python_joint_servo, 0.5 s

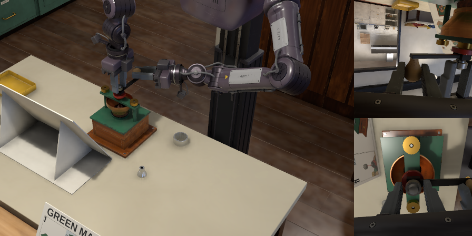R joints 105 23 -114 100 -70 10 66, 467 -77 206, 0 0 -100, -98 -18 0, 32. L joints 57 41 -120 118 39 -9 45, 372 -87 207, 48 -87 -12, 88 48 0, 25. Torso joints 815. Base. Camera 1402 938 1200, -60 -49 -63, -65 76 3
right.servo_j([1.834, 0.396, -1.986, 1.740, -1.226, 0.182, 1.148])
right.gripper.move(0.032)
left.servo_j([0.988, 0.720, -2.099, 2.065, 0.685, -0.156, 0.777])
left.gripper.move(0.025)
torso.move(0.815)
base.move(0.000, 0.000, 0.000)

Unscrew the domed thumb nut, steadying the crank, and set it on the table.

right.servo_j([1.825, 0.399, -1.972, 1.735, -1.238, 0.181, 2.246])
left.servo_j([0.989, 0.722, -2.100, 2.069, 0.683, -0.155, 0.778])
left.gripper.move(0.016)
